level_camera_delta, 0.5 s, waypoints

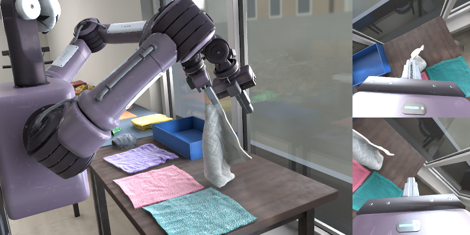R 190 245 999, 44 87 23, 87 -35 -34, 0. L 108 247 1159, 44 87 23, 2 24 -97, 3. Base. Camera 544, -2 25 97, 100 8 0

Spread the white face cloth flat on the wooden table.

R500500499500500500500 L500500499500500500502 B500500500
